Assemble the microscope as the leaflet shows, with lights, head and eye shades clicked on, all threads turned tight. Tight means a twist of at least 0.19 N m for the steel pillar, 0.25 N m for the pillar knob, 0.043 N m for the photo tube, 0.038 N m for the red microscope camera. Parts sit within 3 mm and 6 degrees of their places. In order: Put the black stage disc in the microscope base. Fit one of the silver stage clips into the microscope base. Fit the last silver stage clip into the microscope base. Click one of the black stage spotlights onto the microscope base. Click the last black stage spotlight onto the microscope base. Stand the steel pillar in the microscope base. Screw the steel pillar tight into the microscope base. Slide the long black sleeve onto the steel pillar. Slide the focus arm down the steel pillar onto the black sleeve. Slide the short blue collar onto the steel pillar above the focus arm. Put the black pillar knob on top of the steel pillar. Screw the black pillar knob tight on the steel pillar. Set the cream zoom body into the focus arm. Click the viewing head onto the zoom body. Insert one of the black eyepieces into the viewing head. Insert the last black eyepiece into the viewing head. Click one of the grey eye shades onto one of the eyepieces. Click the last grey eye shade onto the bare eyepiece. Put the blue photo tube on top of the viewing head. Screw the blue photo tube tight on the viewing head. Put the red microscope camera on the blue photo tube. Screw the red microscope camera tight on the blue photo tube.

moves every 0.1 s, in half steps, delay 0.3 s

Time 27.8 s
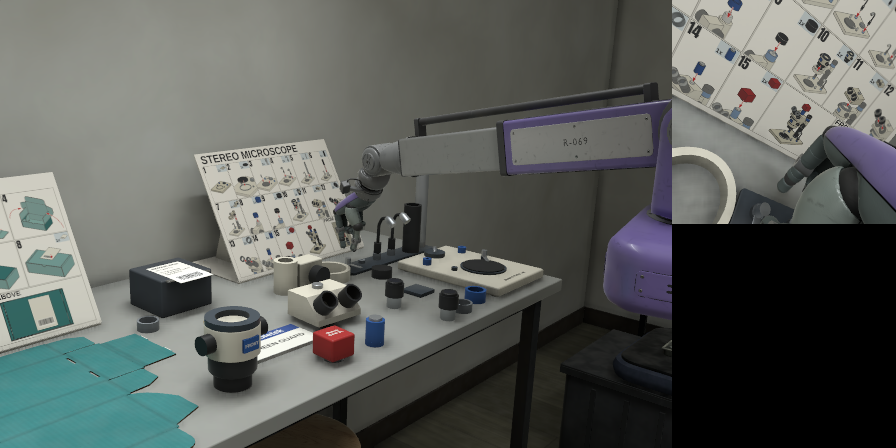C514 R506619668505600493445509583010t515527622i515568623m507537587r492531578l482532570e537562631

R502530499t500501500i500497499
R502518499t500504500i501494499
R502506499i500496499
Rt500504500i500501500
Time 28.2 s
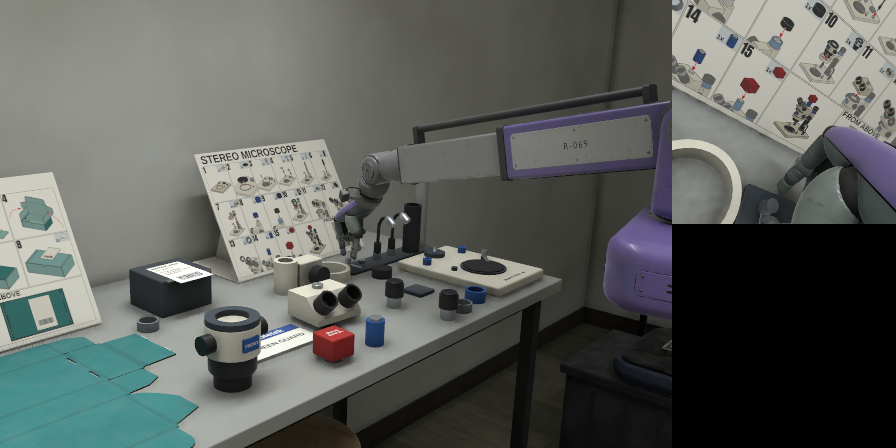C514 R506625668505600492446509584010t515527622i515568623m507537587r492531578l482532570e537566631

Rt500504500
hold
Rt500504500i500506501
Rt500504500
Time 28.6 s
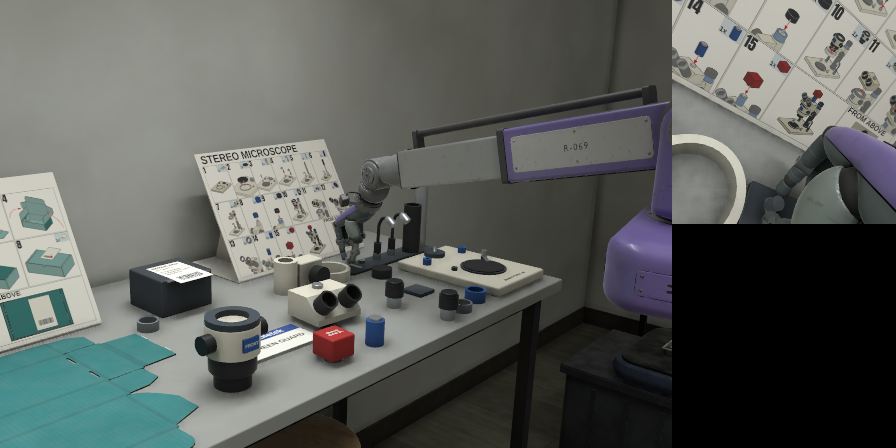C514 R506627668505600492446509584004t515531622i516564622m507537587r492531578l482532570e537568631

hold
Rt500503500
Rt500503500
Rt500503500
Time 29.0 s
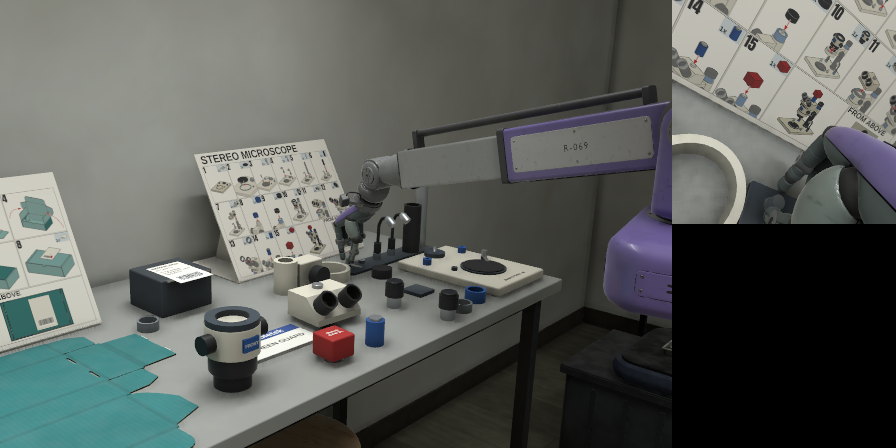C514 R506627668505600492446509584002t515536622i515570623m507537587r492531578l482532570e537568631

Rt500503500
Rt500499500i500497500
Rt500504498i500492499m500499498r500500498l500500499
Rt501510496i501487498m500498496r500499496l501499497
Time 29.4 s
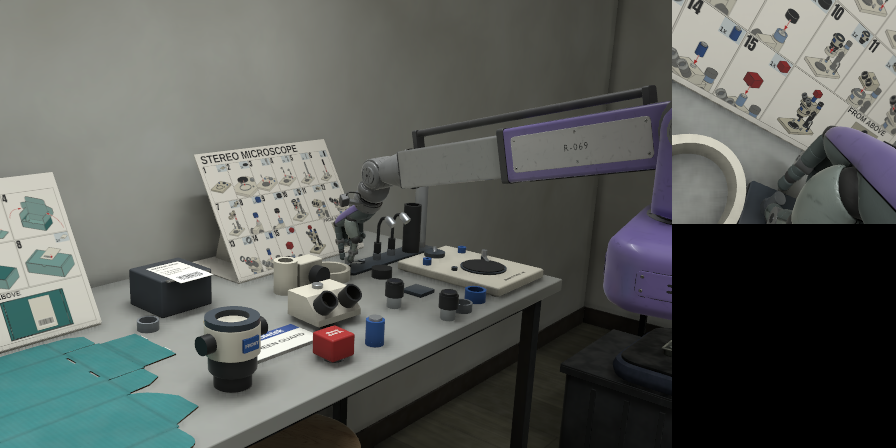C514 R506627668505600492446509584000t515538622i515571623m507537587r492531578l482532570e537568631

Rt501516493i502483496m500498496r500499496l501499496
Rm500498496r500499496l502499496
R502492499t501514494m500498496r500499496l502500496
R505478497i502488497m500498496r500499496l501500496
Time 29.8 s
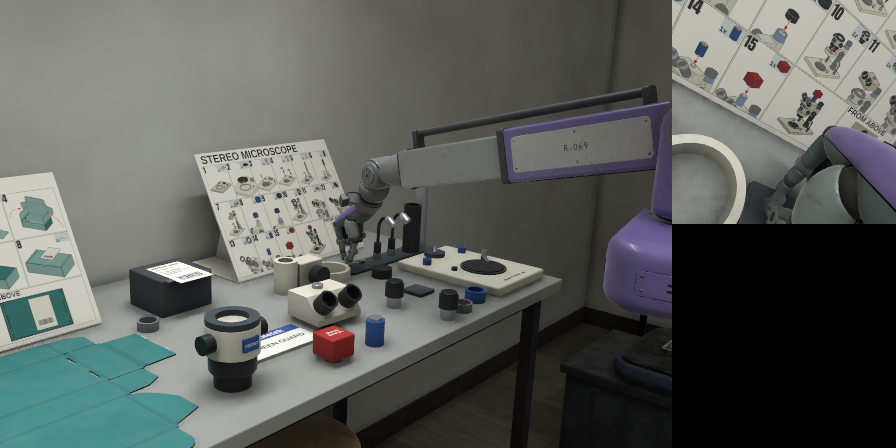C514 R506627668505600492446509584000t516540621i516564622m507536585r492531576l482532568e537568631

R518468488500494500500m500498496r500499496l501499496
R540468473501484502500m500498496r500499496l500499496
R567472459501472502500m500499496r500499496l500500496
R593472449501462502500m500499496r500499496
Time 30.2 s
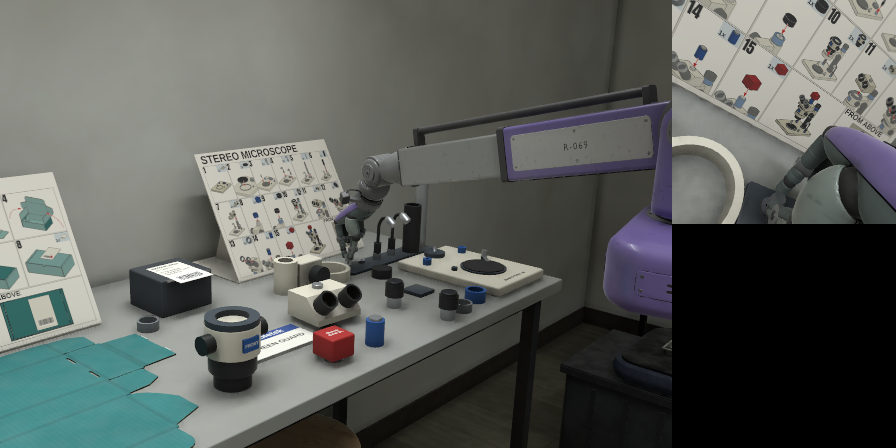C514 R507624668505600492446509584000t516540621i516563622m506535582r492530572l483531563e537567631

R616472450501458502500m500499496r500500496l500501498
R633476460499460503500m501499496r500500496
R641482472498462501500m501499496
R640488482498464501500m500499496r500500497
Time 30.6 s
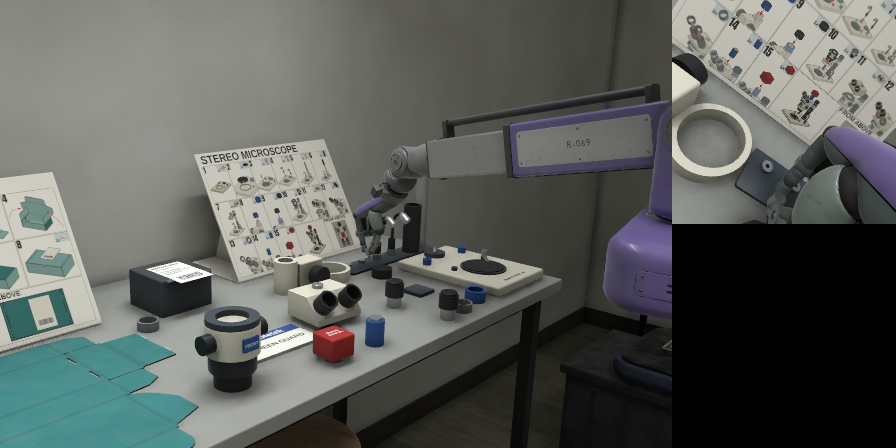C514 R521619659506600495430508571000t516541621i516563622m506534579r492528567l483531558e551562625

R630494489498466501500m500499496
R614498493498468501500m500499496
R593500495498472501500
R573502494498476501500
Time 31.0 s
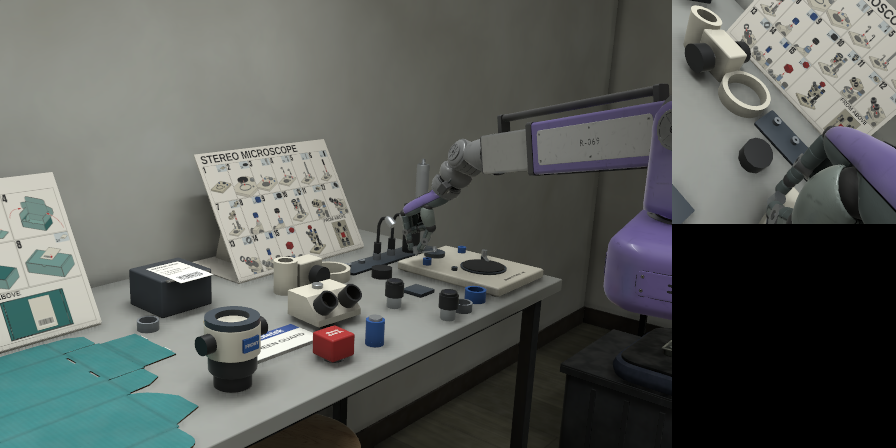C514 R548615654505600497414506551000t516541621i516563622m507533574r492528564l483531557e578558622

R548508496497484499500
R523518499499492498500
R507520500
R502512499
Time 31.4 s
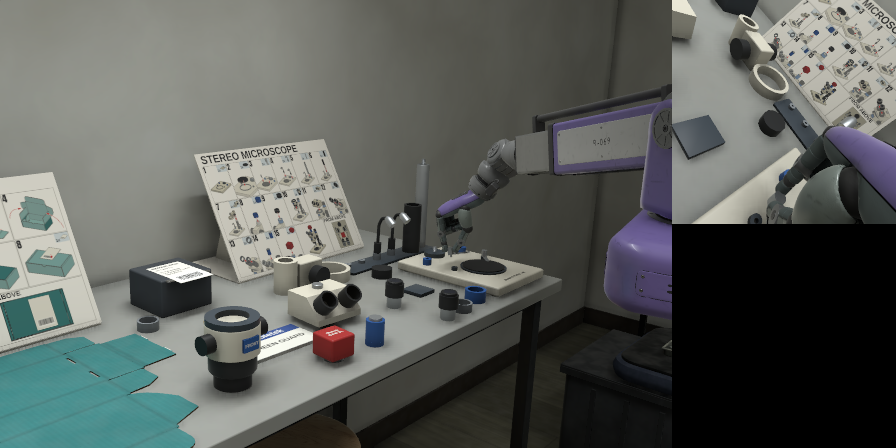C514 R565616653504600497406505534000t515541621i516563622m507532571r492528564l483531557e596558624

hold
hold
R500500500498498501500
R500500500498498504500
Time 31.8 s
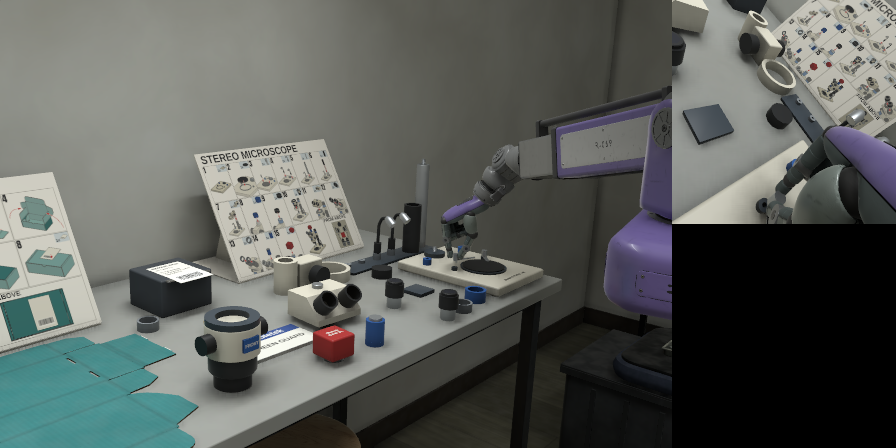C514 R567619653505600497406506532000t515541621i516563622m507532571r492528564l483531557e598561625

R502500499499498506500
R502500499499496506500
R502500499499496506500
R500500500498496504500
R502500499498496504500
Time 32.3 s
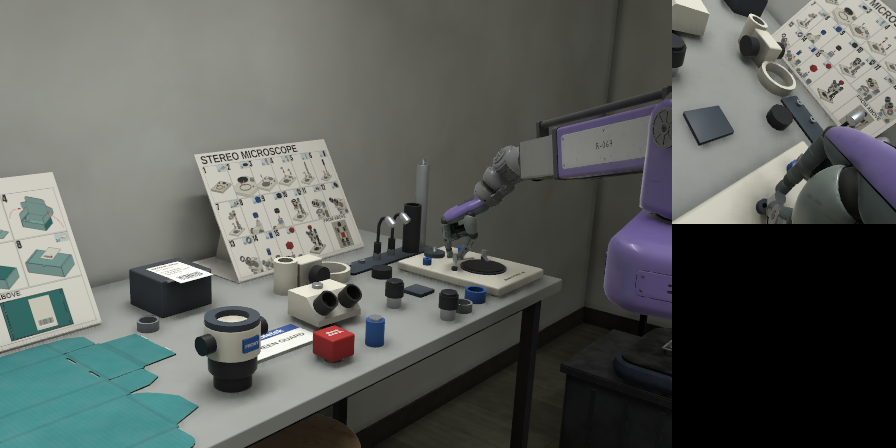C514 R567619653503600496405504531000t515541621i516563622m507532571r492528564l483531557e599562626

R502500499499496506500
R502500499499498506500
R500500500499498506500
R501500502498496504500t503514494m500501499
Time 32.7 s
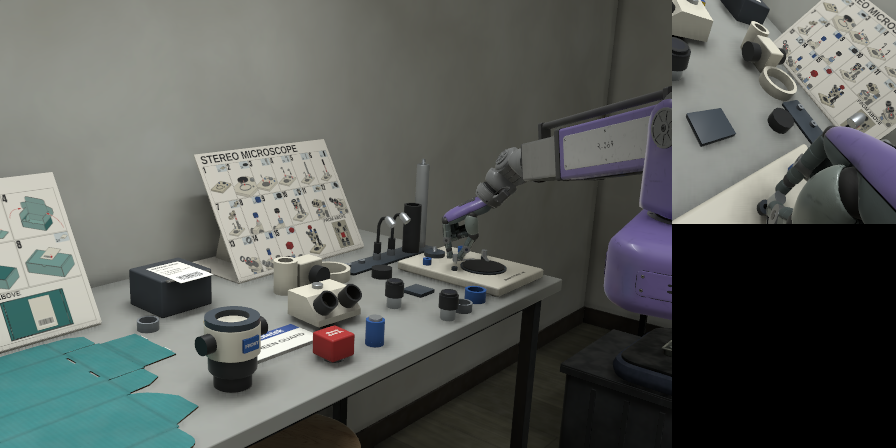C514 R567619653500600495404501529000t515541621i516563622m507532571r492528564l483531557e600563627

R503502501498496504500
R502500499499496506500
R502500499499498506500
R500500500498498504500
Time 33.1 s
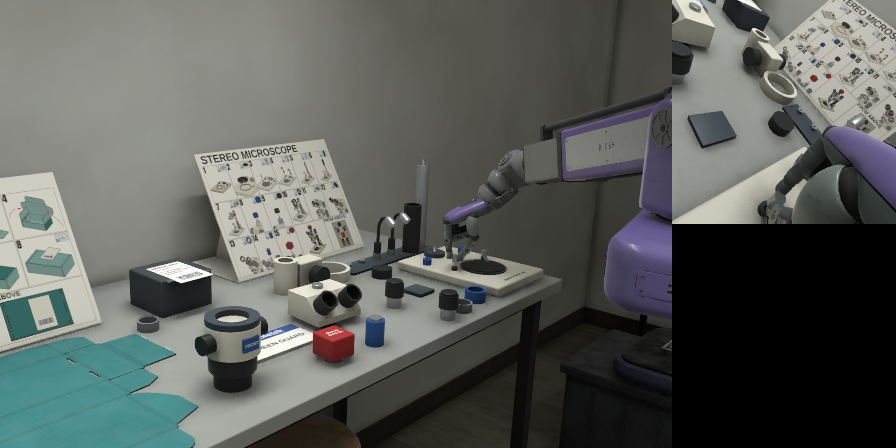C514 R567620653496600494404498526000t516541621i516563622m507532571r492528564l483531557e602564629

R500500500498498504500
hold
R502500499
hold
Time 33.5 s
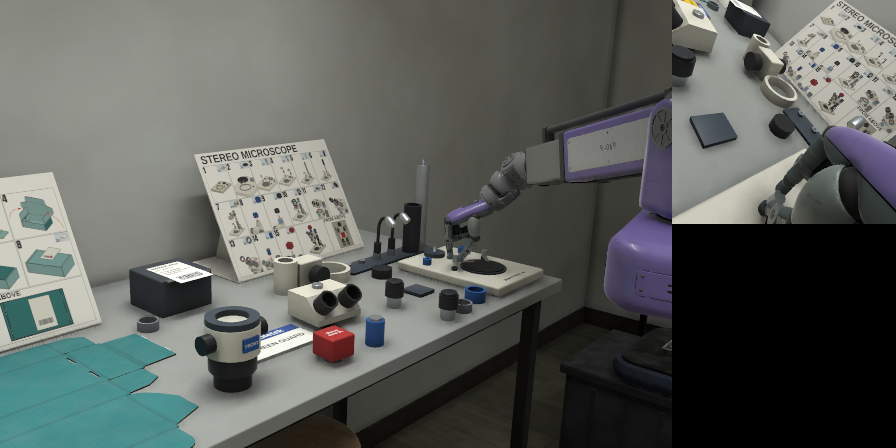C514 R567620653493600493403495525000t516541621i516563622m507533570r492528564l483531557e603565630

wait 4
R499500498
hold
hold
hold
R500498500500498500500
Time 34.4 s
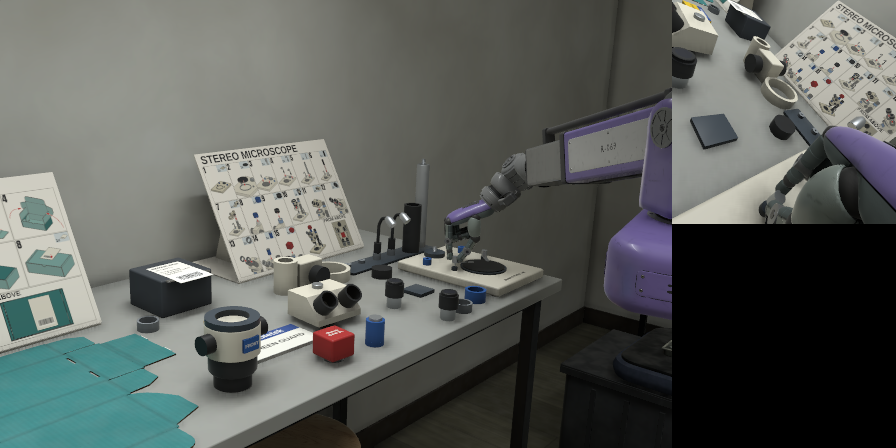C514 R567620653492599492403494524000t516541621i516563622m507533570r492528564l483531557e604565630

R500500500500496500500
R500500500500496500500
R502500499500496500500
R502500499500496500500
R500502500500496500500
R500504500t501514494
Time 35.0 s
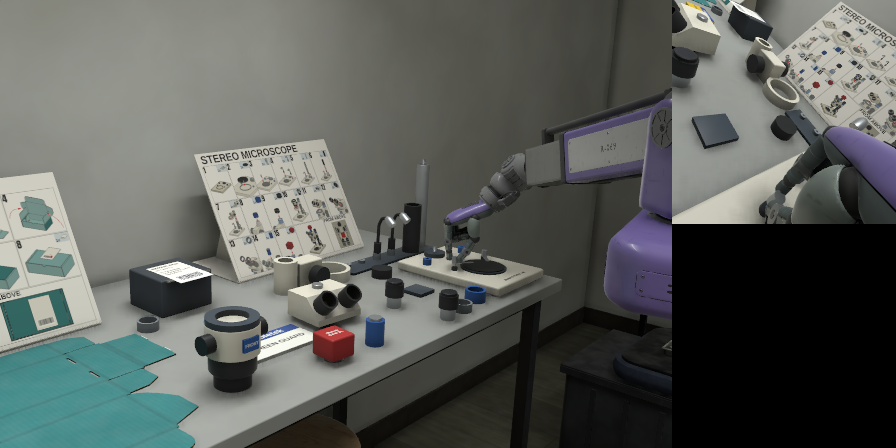C514 R567621653492599492403494522000t516541621i516563622m507533570r492528564l483531557e603566631

R500506500500498500500
R502508499
R502510499
hold
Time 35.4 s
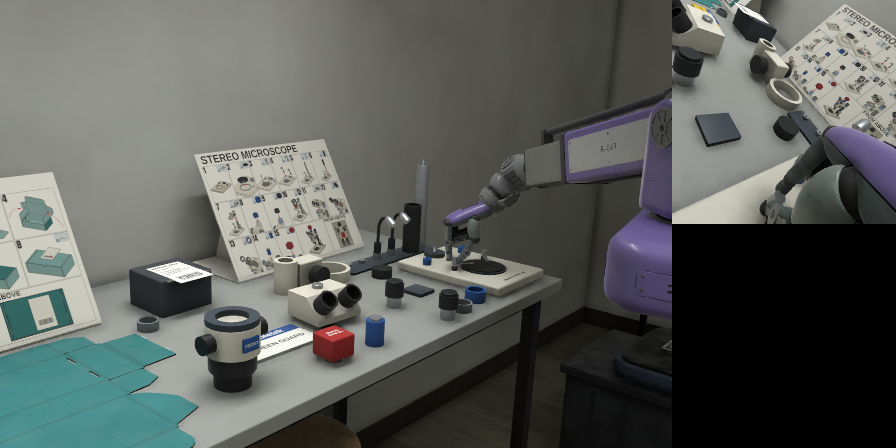C514 R567621653493599492402494520000t516541621i516563622m507533570r492528564l483531557e603566632

R500502500
hold
hold
R500498500
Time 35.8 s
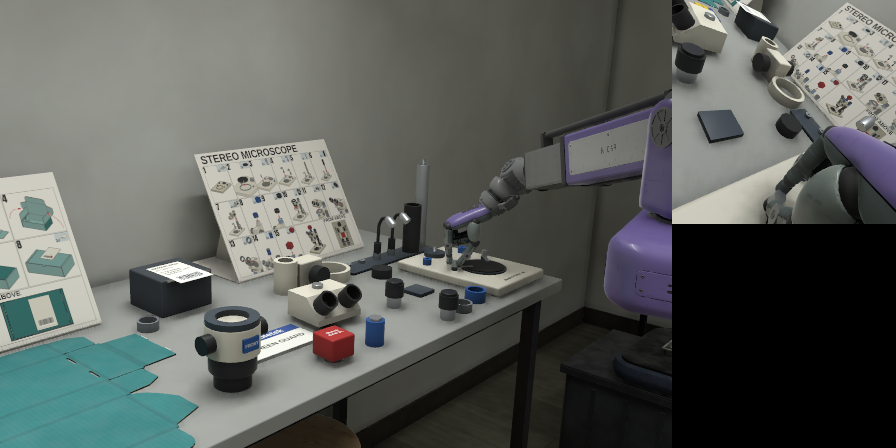C514 R567623653493599492402494519000t516541621i516563622m507533570r492528564l483531557e604568632

hold
hold
hold
hold
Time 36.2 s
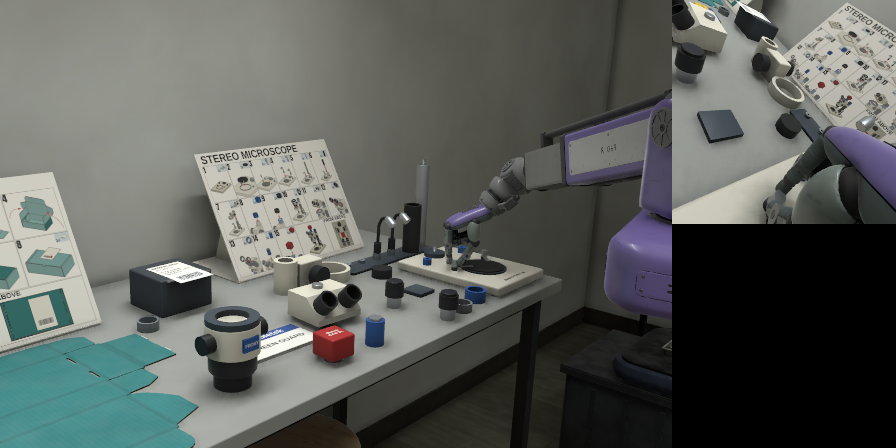C514 R567623653493599492402494519000t516541621i516563622m507533570r492528564l483531557e604568632

hold
Rt501509496i501491498r500500499
Rt500503499i500497500
Rt500499500i500501500r499500500
Rr499500500
Rt500499500r500500499
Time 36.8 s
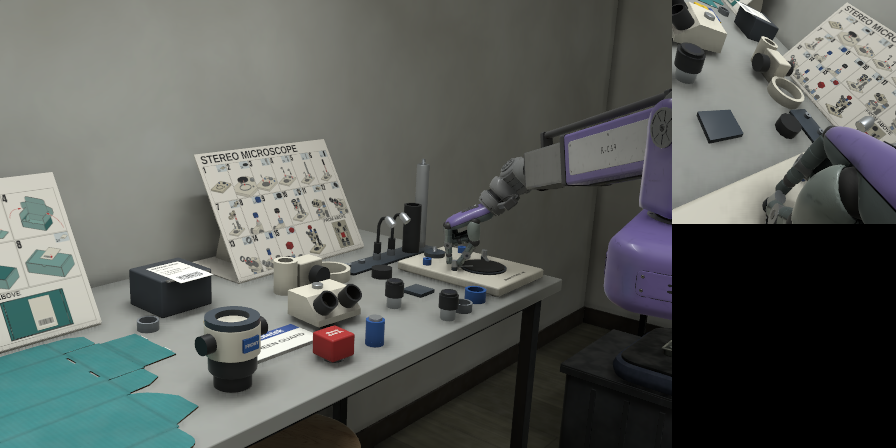C514 R567623653493599492402494519000t516541621i516564622m507533570r492529564l483531557e603568632

Rt500499500i500501500r500500499
Rt500497500i500503500
Rt500490500i500508500m500500503r500500503l500500502
Rt500488500m500501510r500501506l500500508
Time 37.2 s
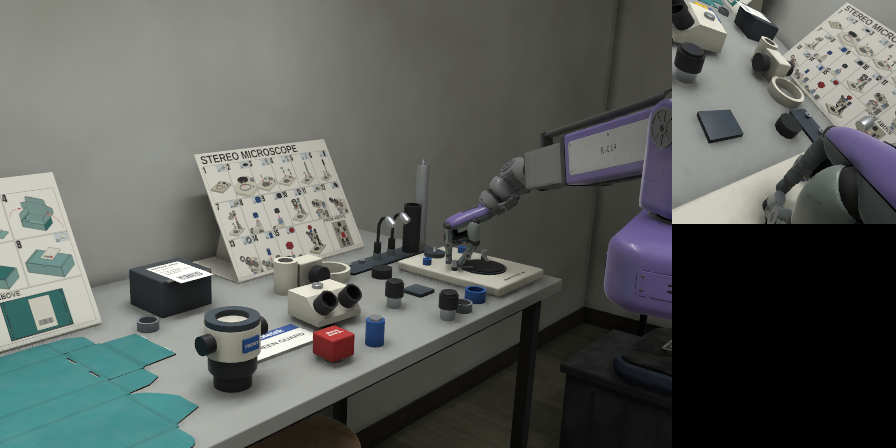C514 R567623653493599492402494519000t516539621i516565623m507533570r492528564l483531557e603568632

Rm500501507l500499508
Rm499502509r499502508l500500505
Rt499498501i499500500m499502505r499502506l500500502
Ri499499500m500502504r499502506l500501502
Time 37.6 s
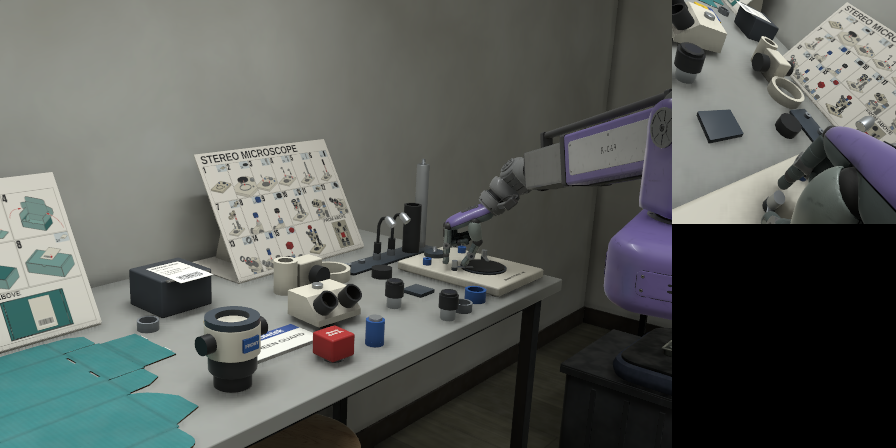C514 R567623653493599492402494519009t516528621i516572623m507533577r492529569l483531561e603568632

Ri500498499m500501503l500502506
Ri500497500m500501503
Rl500501504
Rm500500502
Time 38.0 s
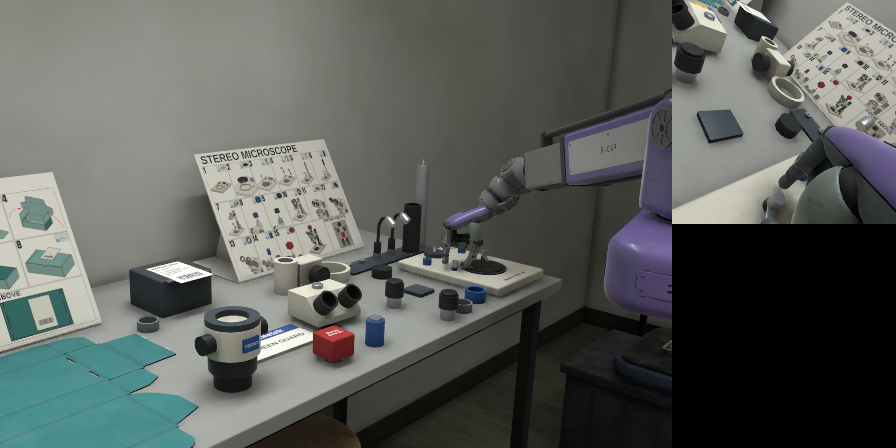C514 R567623653493599492402494519013t515525622i515572623m507536583r491531577l482531566e603568632

hold
Rm500500501
hold
hold
hold
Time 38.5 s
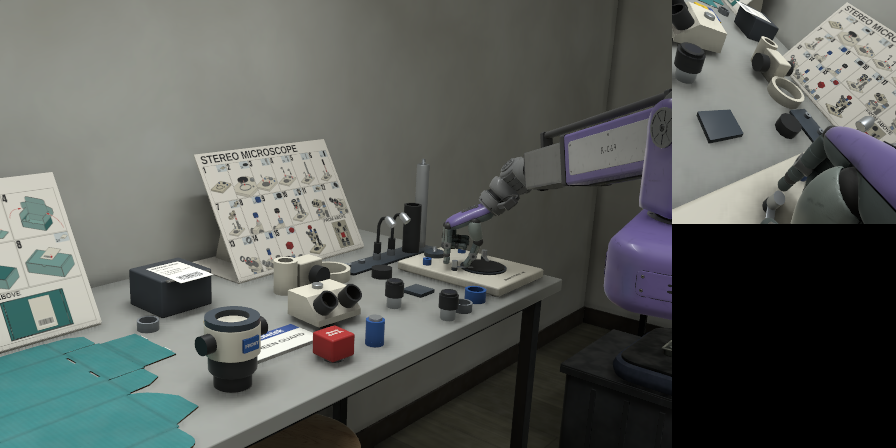C514 R567623653493599492402494519012t515525622i515570623m506536587r491532579l482532570e603568632

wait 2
R501482497
R499466498
R495460496509504499500
R491466497517510496500
R488474493523512494500
R486480493524514493500
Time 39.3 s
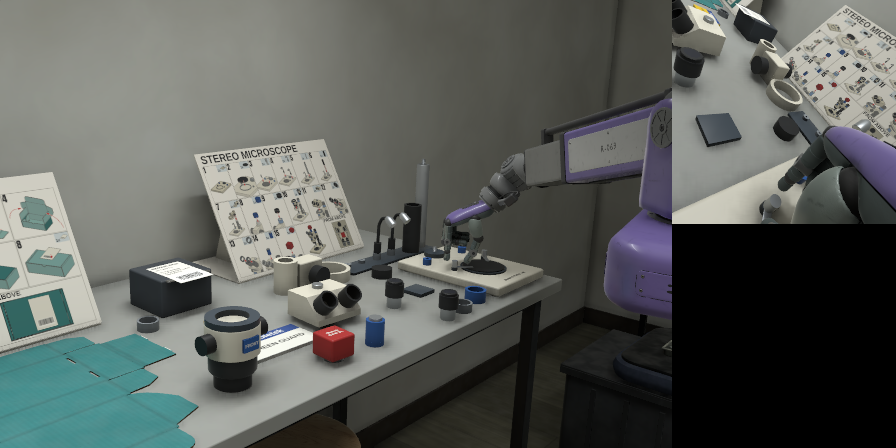C514 R567620653493599492402494519012t515525622i515570623m506536587r491532579l482532570e603565632

R488486493523512494500
R489490495517508496500
hold
hold
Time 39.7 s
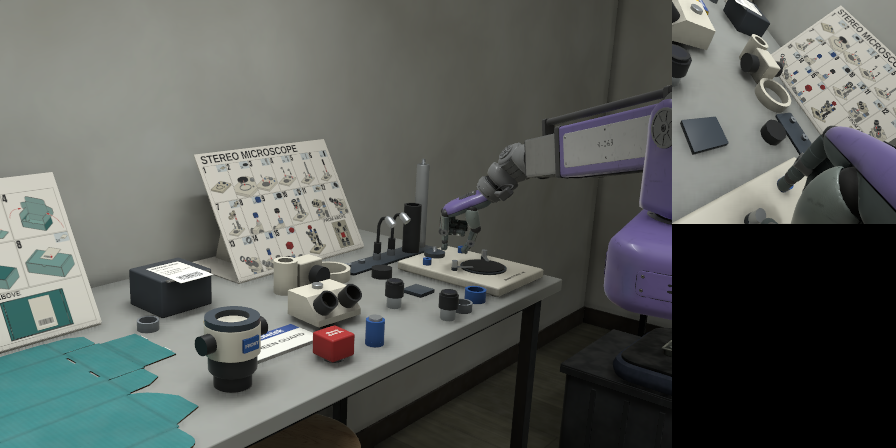C514 R565615653496600506404495526012t515525622i515570623m506536587r491532579l482532570e600560623

hold
Rt500499500i500502500m500501501
Rt500491501i501511500m499506511
Rt500479502i503522499m498522527
Rt500472500i505526497m499551534
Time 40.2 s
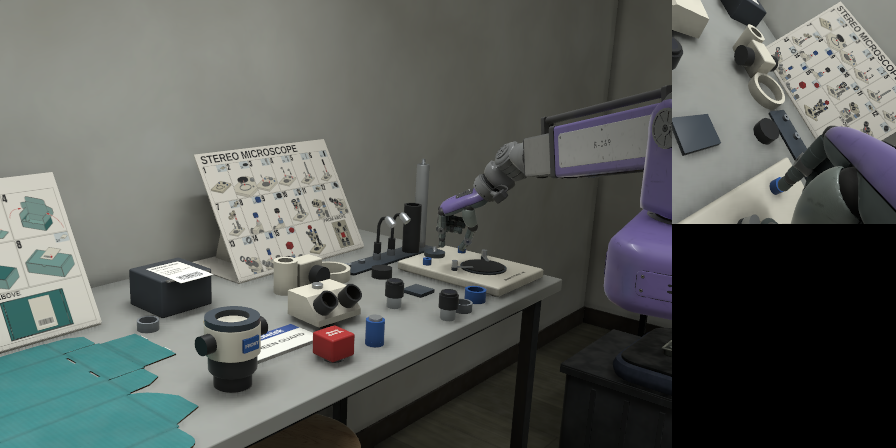C514 R564613653499599513404495529012t515525622i515570623m506536587r491532579l482532570e599559618

Rt500475498i506522496m501559523
Rt500484498i506513497
Rm501522499
hold
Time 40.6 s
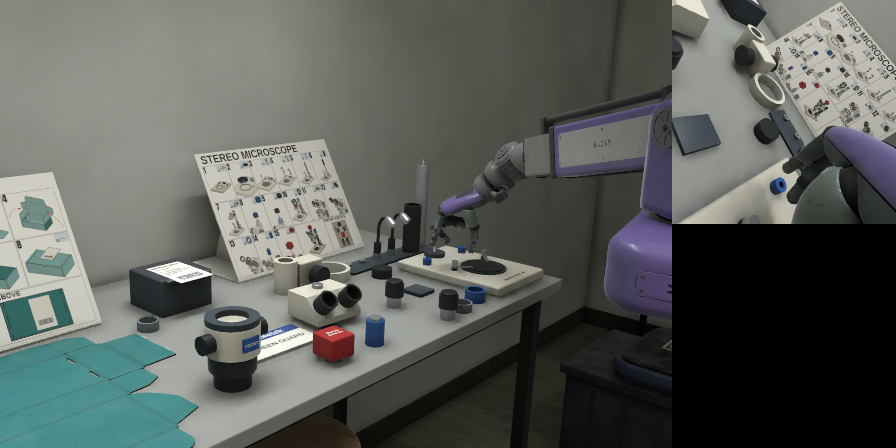C514 R564613653499599513404495529067t515501624i519595621m504572621r491532579l482532570e599559618

hold
R488500503508504497500t500504499i500497501m500496500
R471502507515510494500t500507500i500494502m500491500
R451506514527514489500t500510500i500491503m500489501
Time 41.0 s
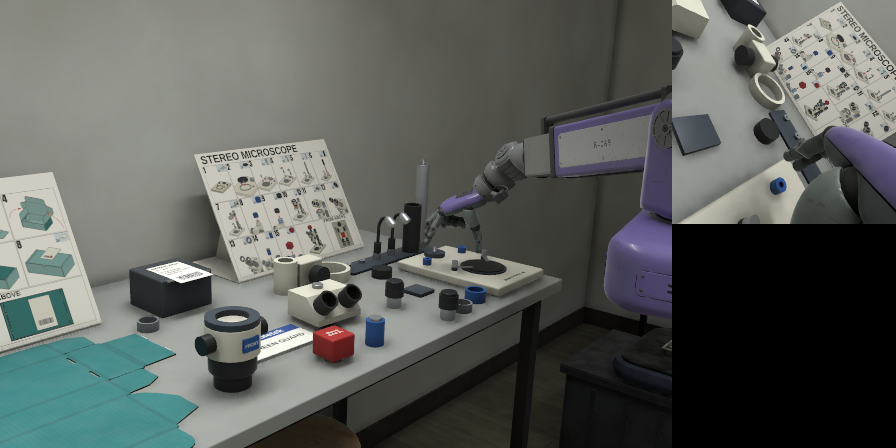C514 R564613653498599513404495529093t515490622i524604619m506605623r491532579l482532570e599559618

R436508519534518486500t500510500i500490502m500489500
R421510527541524482500t500511500i500490502m500489500
R411510529546526478500t500511500i500490501m500489500
R409508530546524478500t500510500i500490501m500489500
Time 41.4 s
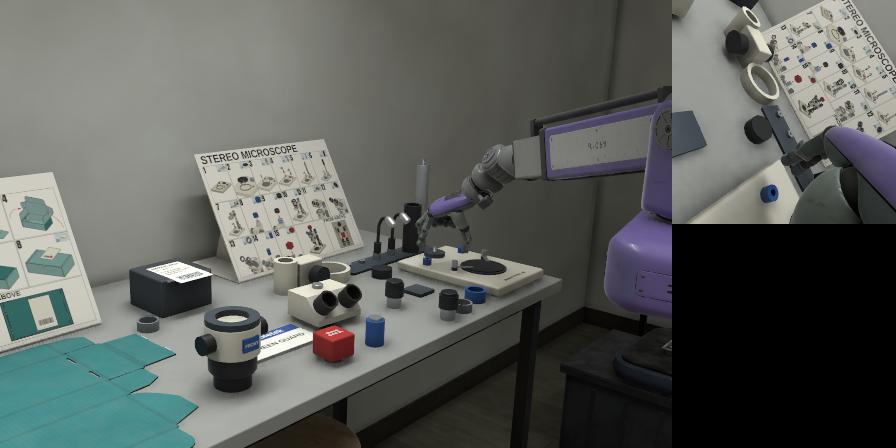C514 R557614655505597525406496535082t515499622i524596621m506595623r491532579l482532570e592559615

R413506528541520479500t500507500i500490500m500489500
R415508529540520477500t500506500i500490500m500489500
R413508532541522475500t500506500i500490500m500495500
R411508536541524472500t500506500i500495500m500496500
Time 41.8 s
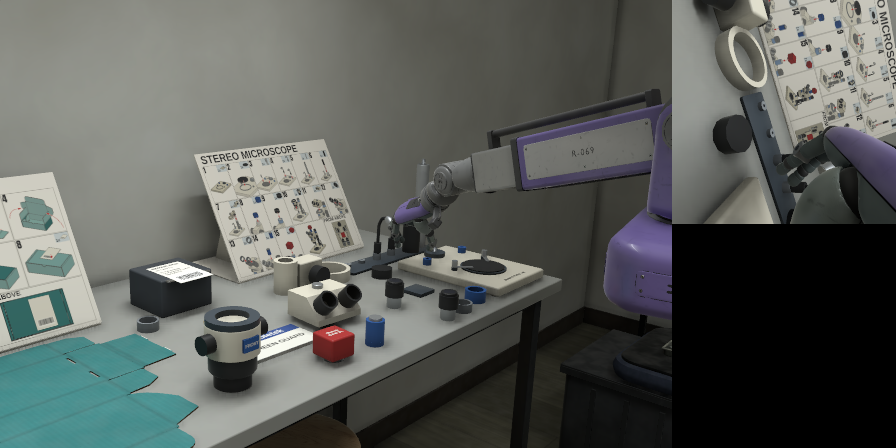C514 R541616662524584548413497549055t515512622i524583623m506581623r491532579l482532570e570565607

R415508536539522471500t500507500i500496500
R425506532534520475500t500499499i500497499m500497499
R440506526529516478500t500499500i500499500m500499500
R461506524520512484500t500502500
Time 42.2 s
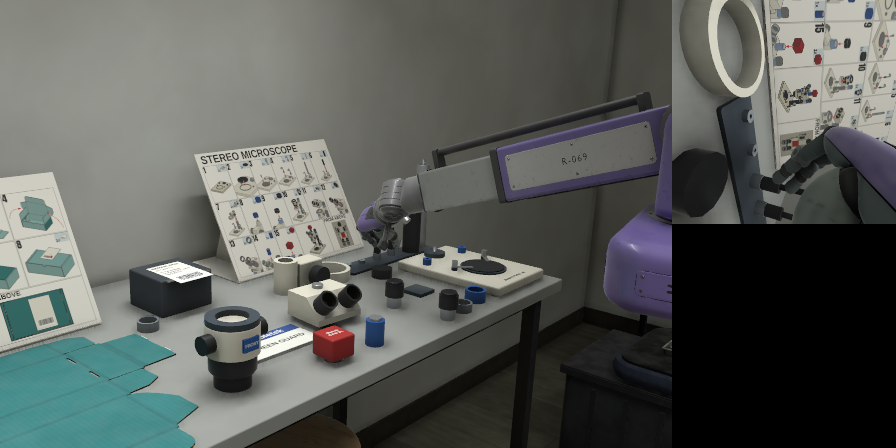C514 R525618669546563562421498561038t515519622i524573623m506573623r491532579l482532570e545574605

R487508521t500503500m500499500
R506508515t501510498i499496500m500495499r500499497l500500499
R511504509502500499500t500502500i500499500m501500500r500500499l500500501
Rt500501500i500501500m500502500
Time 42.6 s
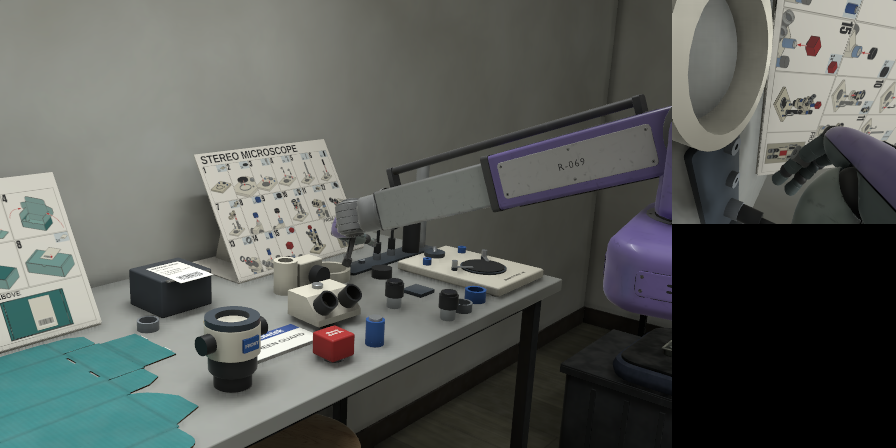C514 R515619675560545566427497569035t515521622i524571623m506571623r491532579l482532570e524584607

hold
hold
R513504508500498500500
R524512518500496500500
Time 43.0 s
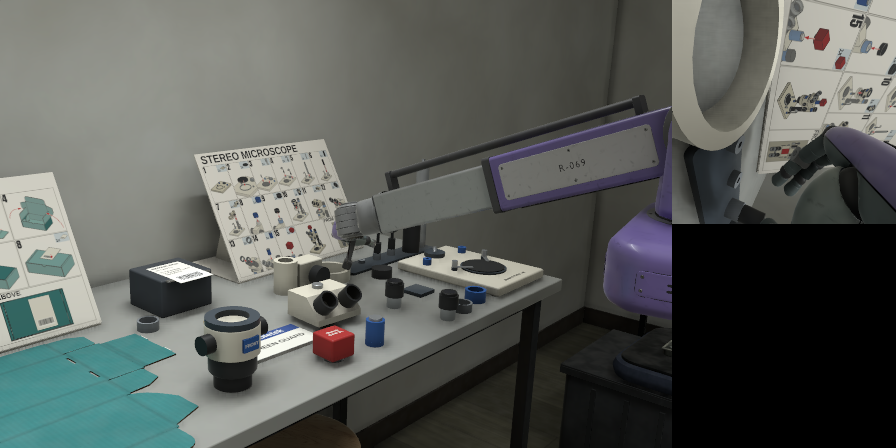C514 R516620676561544566427497569031t515525622i524571623m506571623r491532578l482532570e524586609

R532518526
R533518531
R528516527
R522512521t500501500i500497500m500499500
